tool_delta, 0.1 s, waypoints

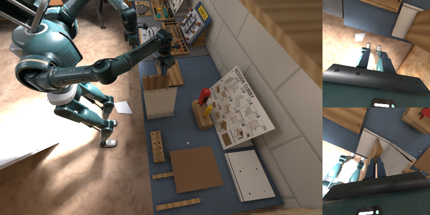R 20 607 617, 2 100 -1, 75 -2 -66, 7. L -162 600 798, -1 100 0, 18 1 -98, 34. Base. Camera 1712, 1 85 53, 100 -1 0

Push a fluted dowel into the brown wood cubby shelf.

R500500498500499500506 L500500499499500501500 B500500500
